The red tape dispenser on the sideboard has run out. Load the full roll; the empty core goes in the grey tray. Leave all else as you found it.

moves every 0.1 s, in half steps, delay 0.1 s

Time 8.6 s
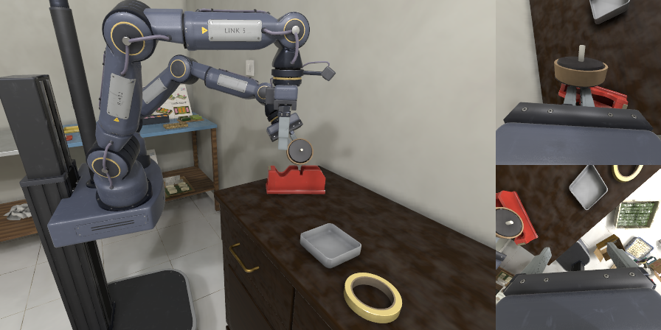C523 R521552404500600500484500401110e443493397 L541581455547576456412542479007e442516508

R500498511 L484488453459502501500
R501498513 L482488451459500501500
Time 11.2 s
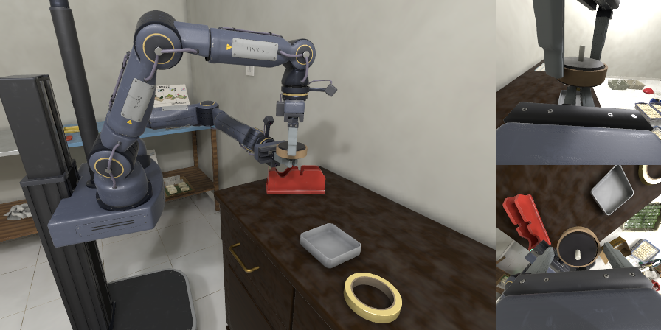C523 R529564422500600499485499401098e453497403 L530573419543501410410500457007e457561533

hold
hold
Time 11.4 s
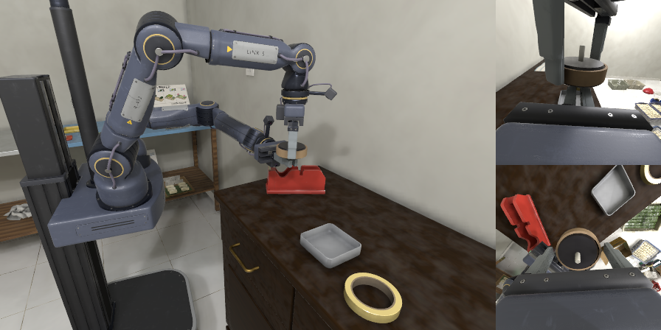C523 R529565422500600499485499401098e453497403 L530573419543501410410500457007e457561533

R497496501500500500479
hold
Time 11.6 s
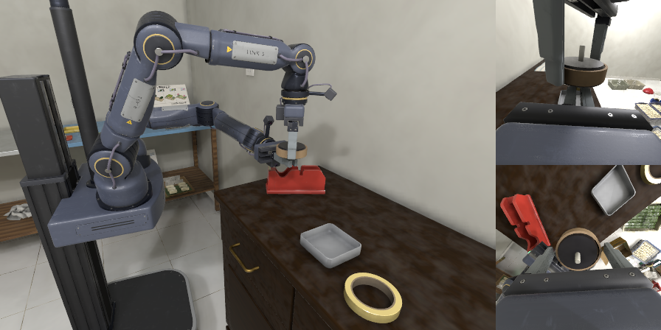C523 R529565422500600499485499401098e453497403 L530573419543501410410500457007e457561533

hold
hold
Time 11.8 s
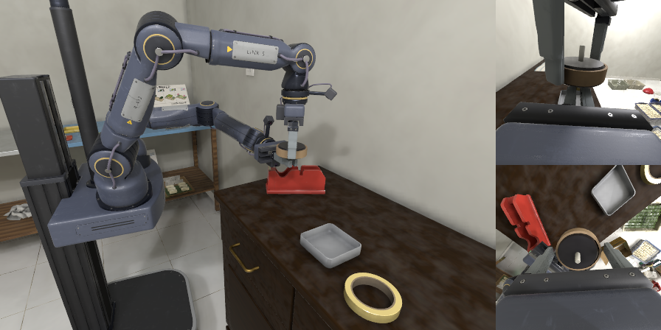C523 R529565422500600499485499401098e453497403 L530573419543501410410500457007e457561533

hold
hold
